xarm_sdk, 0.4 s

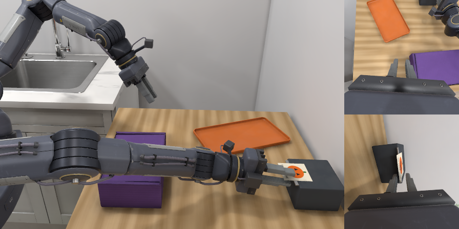R 889 -198 79, 97 -21 -15, 15 -4 99, 23. L 580 122 175, 50 -19 -85, -36 -93 1, 20. Base. Camera 504 -752 596, 14 86 -48, 99 -16 0
right.set_servo_cartesian([889.0, -198.3, 79.2, 98.8, -0.2, 77.8])
right.set_gripper_position(177)
left.set_servo_cartesian([579.6, 121.9, 175.0, 179.6, -32.2, -20.6])
left.set_gripper_position(154)
base.move(0.0, 0.0, 0.0)

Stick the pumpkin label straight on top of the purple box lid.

right.set_servo_cartesian([887.8, -199.4, 79.3, 98.8, -0.2, 77.8])
right.set_gripper_position(0)
left.set_servo_cartesian([579.6, 121.9, 175.0, 179.7, -32.2, -20.7])
base.move(-0.1, 0.0, 0.0)
